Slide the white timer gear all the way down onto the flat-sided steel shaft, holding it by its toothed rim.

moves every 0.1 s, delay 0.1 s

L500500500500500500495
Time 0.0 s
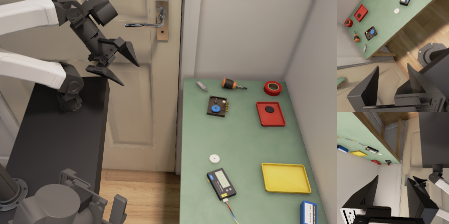C548 R472640314537550578411496545075 L473647418546589503444532424075

L505502497503505499500
L512504491507513498494
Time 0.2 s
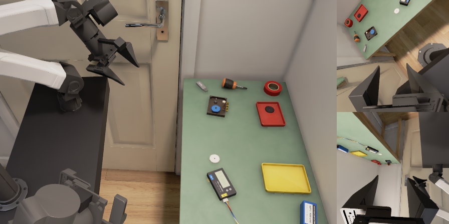C548 R472640314537550578411496545075 L473647418546589503443532424070

L519507486512520497500
L524509484515525496495
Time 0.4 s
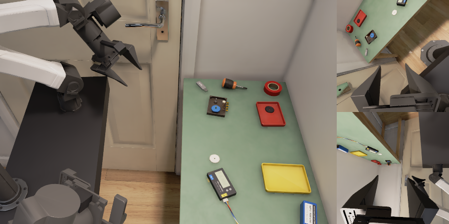C548 R472640314537550578411496545075 L477648415549587504434540436064

L527510482517528495500
L527510481517530495494
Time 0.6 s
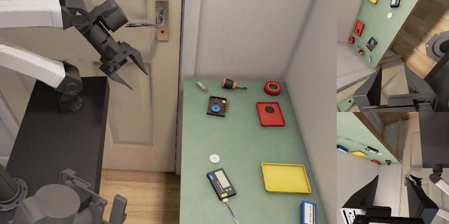C548 R472640314537550578411496545075 L481649412552586505427547450059

L527510480517530495500
L527511480517530495495
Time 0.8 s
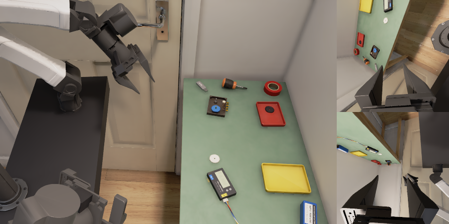C548 R472640314537550578411496545075 L487651409555583504421554471053

L527510481517529494500
L527510481517529494500
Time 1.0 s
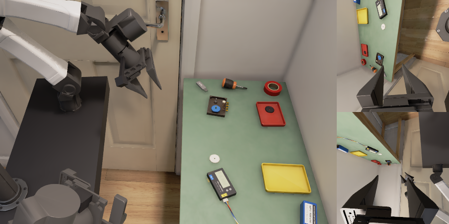C548 R472640314537550578411496545075 L492653405559581502420559494048

L527510480517529494500
L527510479517529494500
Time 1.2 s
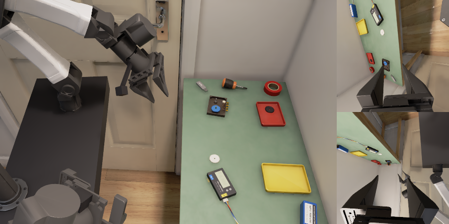C548 R472640314537550578411496545075 L498655401562578499423561518048

L527510479517529495500
L527511479517529495500
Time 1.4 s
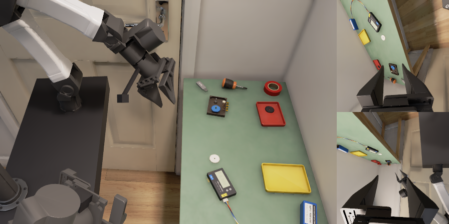C548 R472640314537550578411496545075 L503657397565576495431561540048

L527512480517529494500
L526513480517529494500
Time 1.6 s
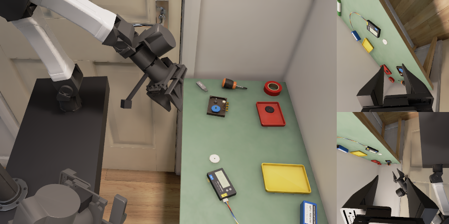C548 R472640314537550578411496545075 L509660393566574491443557559048

L526514480517529495500
L525514480517529495500
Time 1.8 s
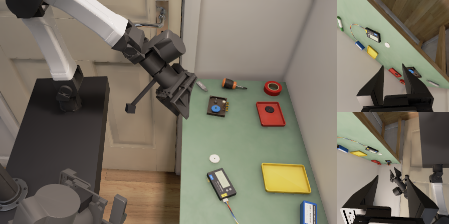C548 R472640314537550578411496545075 L514662390567573487459551575048

L525516480517529495500
L524517480517530494500
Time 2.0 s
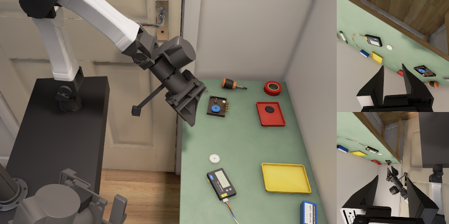C548 R472640314537550578411496545075 L519665386566573482477543587048

L523518481517529495500
L522519481517529495500
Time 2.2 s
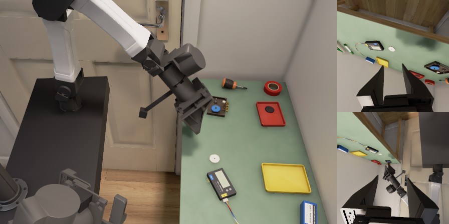C548 R472640314537550578411496545075 L524668382565572478497532595048

L521521482517529495500
L520524483517530494500
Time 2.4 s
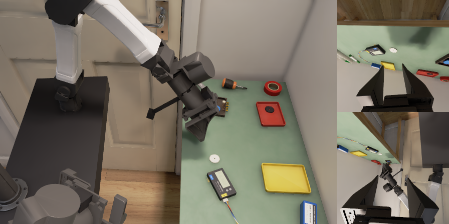C548 R472640314537550578411496545075 L529673378562573473522517596048

L516521487514524495500
L510515492509516497500
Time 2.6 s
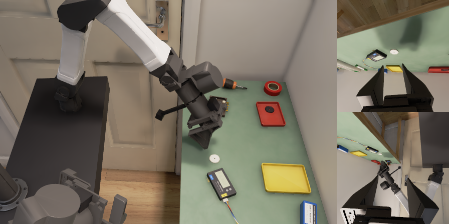C548 R472640314537550578411496545075 L532677376560574470536508593048

L505509495506510499500
L503506497503506499500
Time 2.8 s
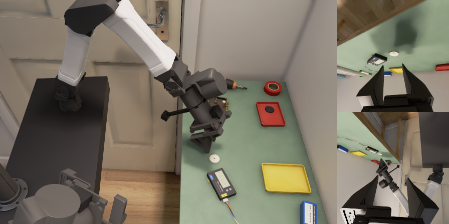C548 R472640314537550578411496545075 L534679375559575469544503590048

L502504497502504499500
L501503498501502500500
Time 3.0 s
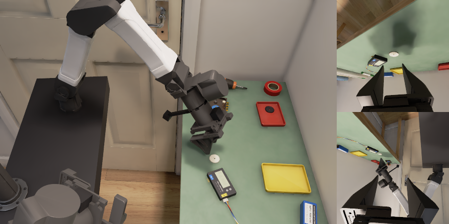C548 R472640314537550578411496545075 L534680375558575468547501588048

hold
hold
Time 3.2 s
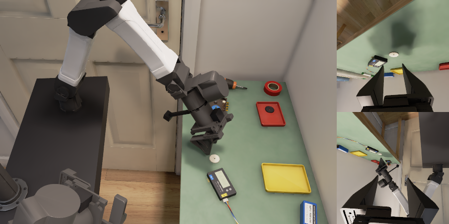C548 R472640314537550578411496545075 L534681375558575468548500588048

hold
L505506496501501499500
L509512495502501498496
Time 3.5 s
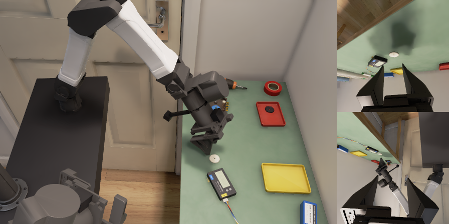C548 R472640314537550578411496545075 L534680374558575468548500588048

L510518495503501497500
L508520496503501496497
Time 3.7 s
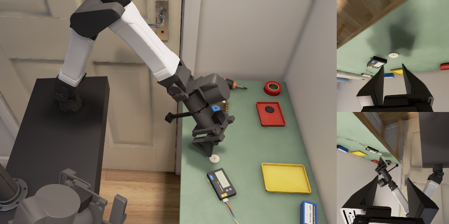C548 R472640314537550578411496545075 L536683374559575469549498587045

L505517496503500496500
L502513498
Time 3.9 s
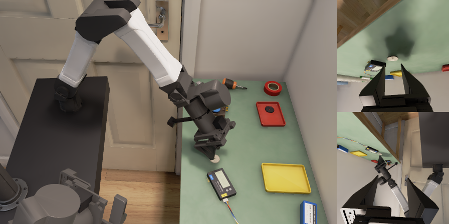C548 R472640314537550578411496545075 L538687373560574470549495587042

L501510499501500499500
L499509500
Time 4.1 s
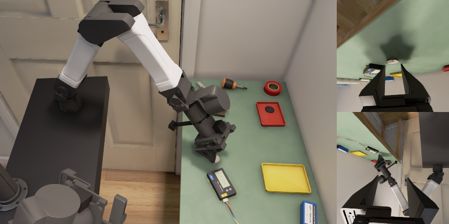C548 R472640314537550578411496545075 L539689372562573471548493587042

L498508501501501500500
L498506501
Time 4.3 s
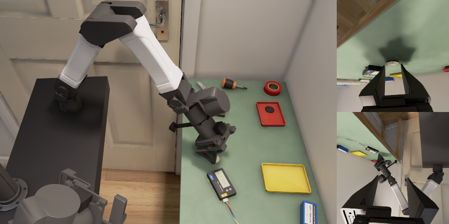C548 R472640314537550578411496545075 L539690372563573471549493587042

L499504499
L499504500
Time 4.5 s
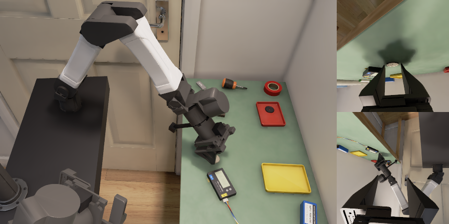C548 R472640314537550578411496545075 L539690372563572471549492587042

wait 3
L499504500501500500484
hold
hold
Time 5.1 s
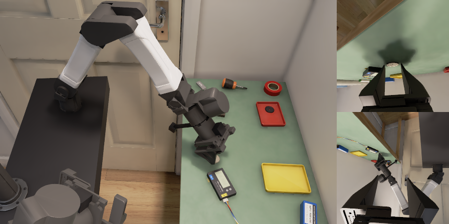C548 R472640314537550578411496545075 L539690372563572471549492587031

L498505500
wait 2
L498505500500500501490
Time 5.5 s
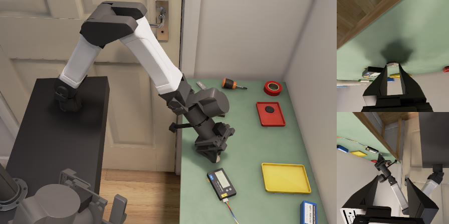C548 R472640314537550578411496545075 L539690372563572471549492587031

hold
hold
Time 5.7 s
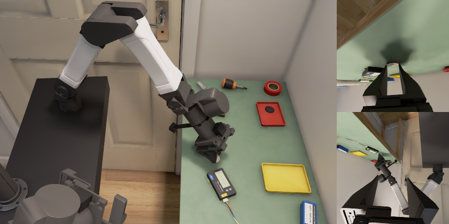C548 R472640314537550578411496545075 L539690373563572472548492587031

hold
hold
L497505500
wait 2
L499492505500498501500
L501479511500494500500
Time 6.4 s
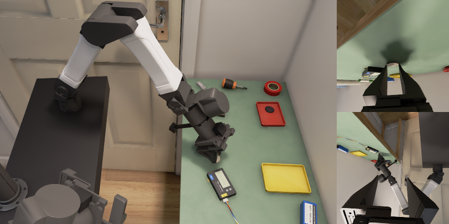C548 R472640314537550578411496545075 L539690373563572472548492587031

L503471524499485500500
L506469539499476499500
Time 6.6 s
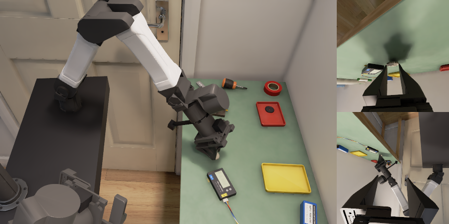C548 R472640314537550578411496545075 L539685377565573477541493591032

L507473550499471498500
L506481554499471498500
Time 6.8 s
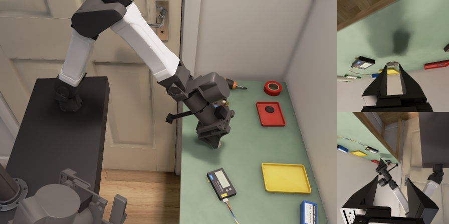C548 R472640314537550578411496545075 L540680384568572487527493596032

L505489556499471499500
L504494557499471499500
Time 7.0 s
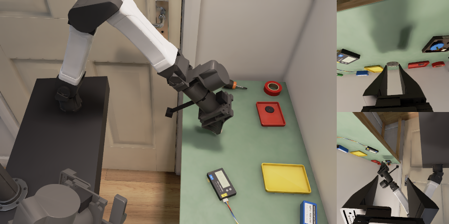C548 R472640314537550578411496545075 L541677395570571500507493600031

L503498556499470500500
L504501557499470500500
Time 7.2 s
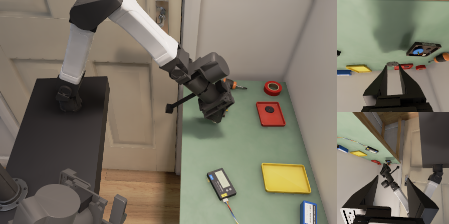C548 R472640314537550578411496545075 L541677409568572517482494598031

L505505557499470499500
L503508553499472499500
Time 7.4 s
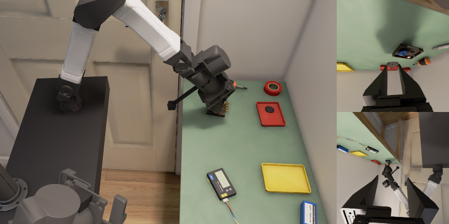C548 R472640314537550578411496545075 L542677420564571530462495592031

L501509540499479500500
L500508526500486500500
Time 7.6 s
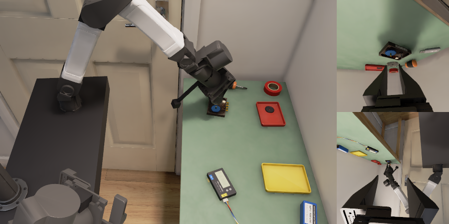C548 R472640314537550578411496545075 L543679427560571538450496587031

L500506515500493500500
L501505509
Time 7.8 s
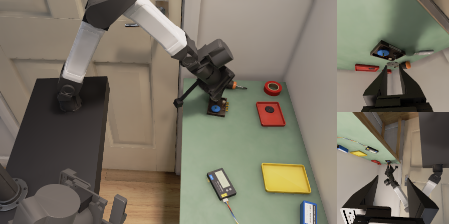C548 R472640314537550578411496545075 L542680432556571542443496582031

L501503505
hold
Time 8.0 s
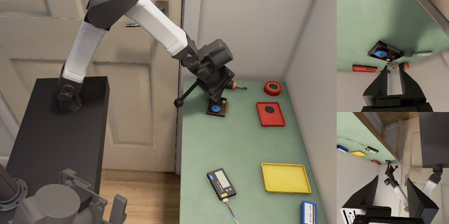C548 R472640314537550578411496545075 L543681432556571542443496582031

L501501502
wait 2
L502504502
